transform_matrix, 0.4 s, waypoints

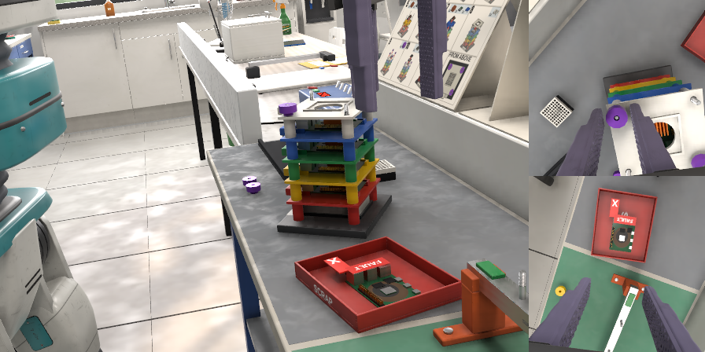R 601 -265 248, 0 0 -100, 91 42 0, 64. L 600 68 193, 0 0 -100, -41 -91 0, 33. Base. Camera 510 -901 379, -7 95 -30, 99 4 -11
right matrix: -0.420 0.908 0.003 0.601 0.908 0.420 0.002 -0.265 0.000 0.003 -1.000 0.248; gripper: 0.064
left matrix: 0.913 -0.409 0.004 0.600 -0.409 -0.913 -0.001 0.068 0.004 -0.001 -1.000 0.193; gripper: 0.033
base: 0.000 0.000 0.000

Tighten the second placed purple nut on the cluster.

right matrix: -0.421 0.907 0.005 0.601 0.907 0.421 -0.001 -0.265 -0.003 0.004 -1.000 0.248
left matrix: 0.874 0.485 0.004 0.600 0.485 -0.874 0.003 0.068 0.005 -0.001 -1.000 0.194
